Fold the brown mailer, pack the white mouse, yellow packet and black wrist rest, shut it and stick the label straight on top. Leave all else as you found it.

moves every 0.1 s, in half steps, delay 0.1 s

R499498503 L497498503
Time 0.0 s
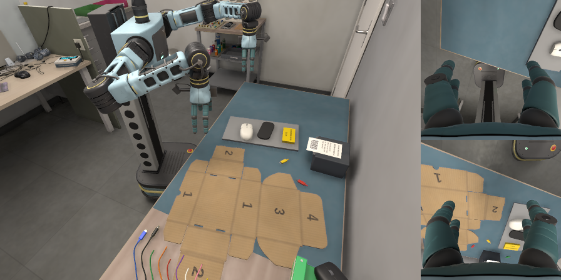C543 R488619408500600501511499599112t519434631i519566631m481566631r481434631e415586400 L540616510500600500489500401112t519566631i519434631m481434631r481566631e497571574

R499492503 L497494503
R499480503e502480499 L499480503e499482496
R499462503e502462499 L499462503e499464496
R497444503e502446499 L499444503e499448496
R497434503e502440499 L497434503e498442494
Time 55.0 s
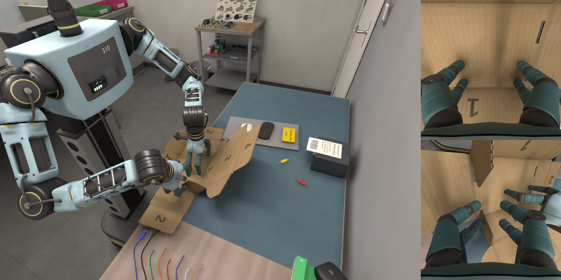C543 R469650365517588545531452582029t519477631i519522631m481523631r481477631e387622333 L482664397500600500535500594083t518550631i519450631m481450631r481550631e472613473

R500512506457500516500
R500512506457500516500 Lt500500501
R502512508455500517500
R502512508455500517500e556478503
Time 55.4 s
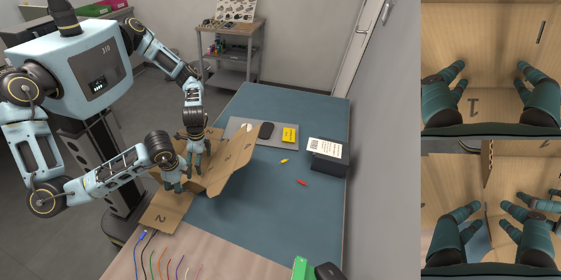C543 R469653365508597522534477591030t519477631i519523631m481523631r481477631e394621333 L482664397500600500535500594083t518550630i519450631m481450631r481550631e472613473

R502508506466500513500e544478500 Li500500501
R501506502479500507500e526484496
hold
hold
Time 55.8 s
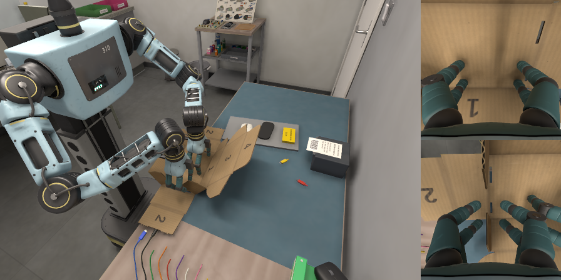C543 R469654365500600501535499594030t519477631i519523631m481523631r481477631e401618334 L482664397500600500535500594083t518550631i519450631m481450631r481550631e472613473

Lm500501501
hold
Rm500495501r500506501
Rm500488497r500512497 Lt500501500
Rr500512496
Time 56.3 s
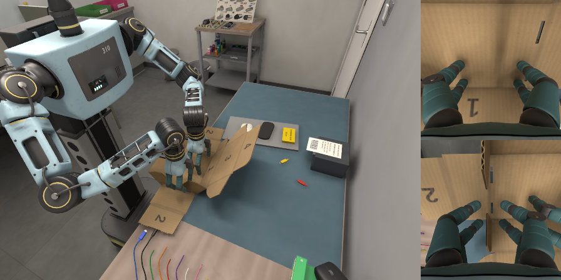C543 R469654365500600500535500594030t519477631i519523631m481521631r481479631e402617333 L482664397500600500535500594083t518550631i519450631m481450631r481550631e472613473

Rm500488496r500512496
Rm500490497r500510497
Rm500491497r500509497
Rm500491497r500509497 Lm500501500
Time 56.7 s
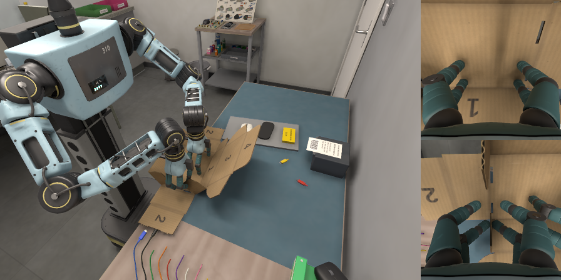C543 R469654365500600500535500594030t519477631i519523631m481508628r481492628e402617333 L482664397500600500535500594083t518550631i519450631m481450631r481550631e472613473

Rm500491496r500510496 Lt501501500
Rm500491496
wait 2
R493504504
R485508507e491496490
R482512508e489494485
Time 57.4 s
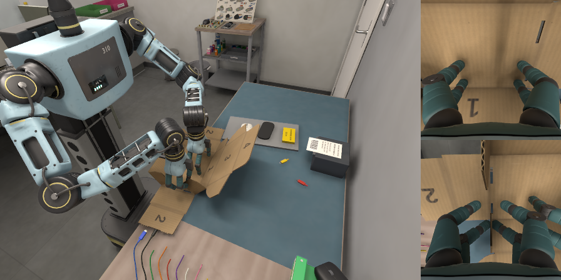C543 R468655366500600500535500594030t519477631i519523631m481507628r481493628e402617333 L482664397500600500535500594083t519550631i519450631m481450631r481550631e472613473

R482512508e489492485 L496510506m500502500
R487508506e492496490 L482478510496502501500
Re496498495 L464442520489504504500t500501501i500500499
L450416527478506509500t499500500m500501500
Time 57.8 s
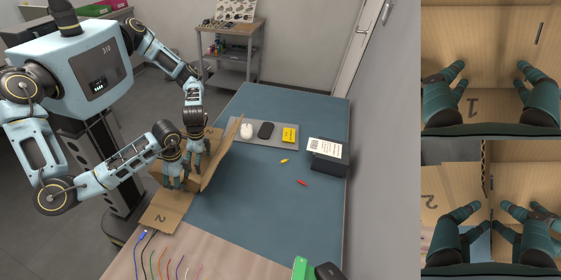C543 R466657366500600500535500594030t519477631i519523631m481507628r481493628e400617331 L481663398499600499536501593084t519550631i519450632m481451631r481550631e472613474

L444412533467508515500m500499500r500501500
R497500503 L442418536461510517500
R497502503 L442422536458510518500
R493506504 L443432538458510520500i500500501
